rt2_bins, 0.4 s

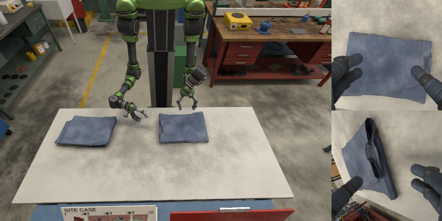R 503 -146 120, 22 68 -70, -22 -66 -72, 69, tips 0 -44 145, 12 42 147, -12 43 146. L 547 166 279, 38 5 -93, 5 -100 -3, 70, tips 0 44 145, 12 -42 147, -12 -43 146. Base. Camera 1277 -5 1114, -65 3 -76, 3 100 1

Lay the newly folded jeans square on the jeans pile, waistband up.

0 124 142 119 126 128 130 114 128 128 128 128 128 128 128 128 128 113 141 145 125 112 123 113 128 128 128 128 128 128 128 128 128 128 128 128
